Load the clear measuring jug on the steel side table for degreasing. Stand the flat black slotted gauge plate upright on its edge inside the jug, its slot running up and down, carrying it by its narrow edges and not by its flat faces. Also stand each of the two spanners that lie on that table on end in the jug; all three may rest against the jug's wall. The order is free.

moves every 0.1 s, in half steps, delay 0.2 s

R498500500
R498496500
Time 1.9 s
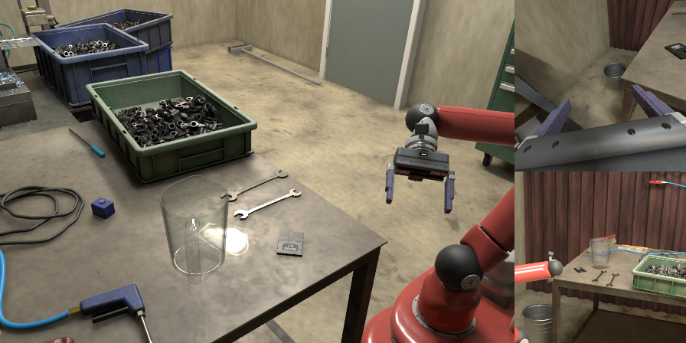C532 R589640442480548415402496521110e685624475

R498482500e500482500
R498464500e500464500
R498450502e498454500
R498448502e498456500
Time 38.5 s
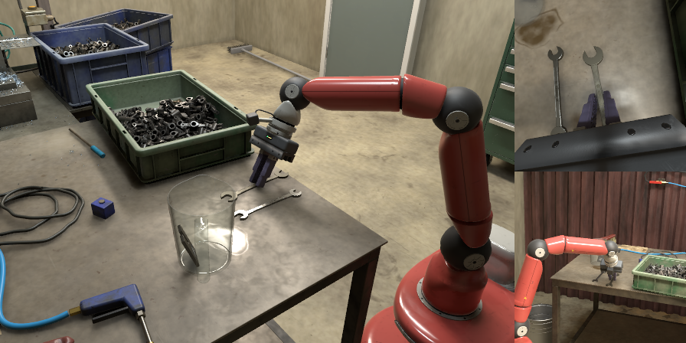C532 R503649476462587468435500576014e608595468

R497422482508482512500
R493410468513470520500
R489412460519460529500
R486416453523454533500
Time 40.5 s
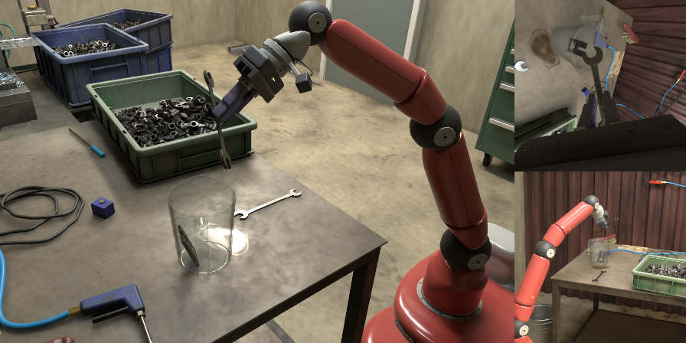C532 R484586432431564467474435428014e595600459

R476492457549466528500
R478494457549466528500
R479496459547468526500
R481500465543472524500
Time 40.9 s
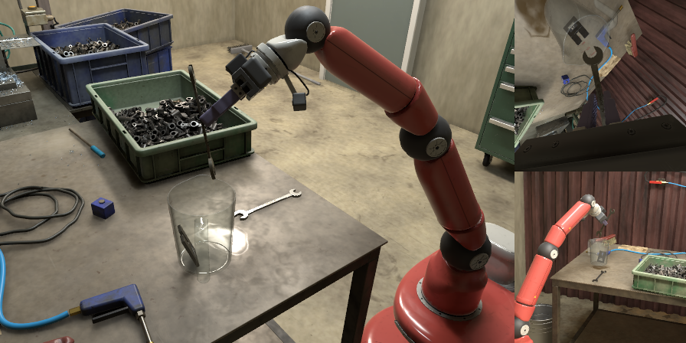C532 R479584422426560470507463407014e589604454

R485502469537476519500
R491500480526484513500
R494500488516490509500
R498500496508496504500
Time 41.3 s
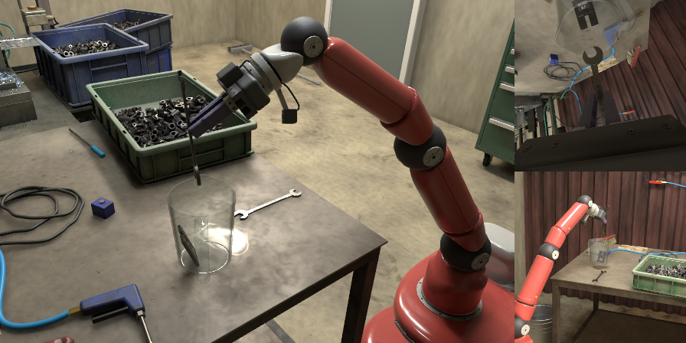C532 R475585415422557472528491404014e586607450

hold
hold
hold
R500510502500500498500
R498528502502500496500
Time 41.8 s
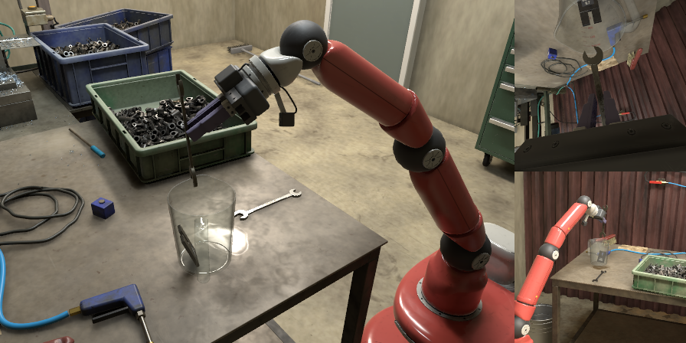C532 R474585413422556473532500405014e585607449

R496550500502500492500
R496568498502500490500e520486513
R494578498504500490500
R492580500504500488500
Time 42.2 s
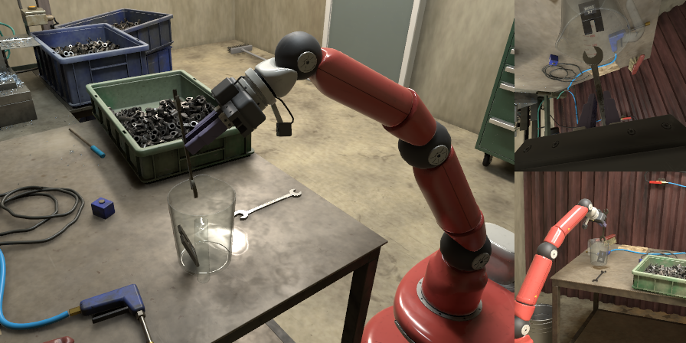C532 R473593413424560474532500405014e588606449

R492576498502500488500
R492574500502500488500
R494564500502500490500
R496554500502500492500
